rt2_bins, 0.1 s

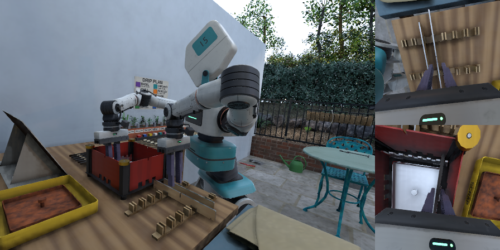R 499 26 68, -7 12 -99, 86 50 0, 19. L 287 206 78, -5 9 -99, 88 47 0, 28. Base. Camera 500 822 387, -37 -92 -14, -93 36 7

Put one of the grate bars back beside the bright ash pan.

0 128 128 129 128 128 128 226 128 128 128 128 128 128 199 128 128 128
